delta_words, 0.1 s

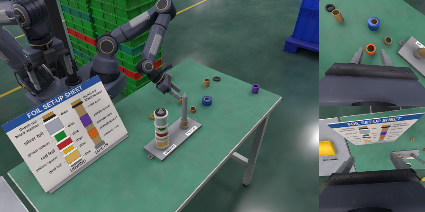R -370 485 750, 0 100 0, 68 0 73, 110. L 60 835 1105, 71 71 -3, -3 -1 -100, 52. Base. Camera 1699, -3 64 77, 100 4 0

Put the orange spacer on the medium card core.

R right 0 tipaway 0 L right 3 down 6 away 5 tipaway 1 ccw 1 B500500500
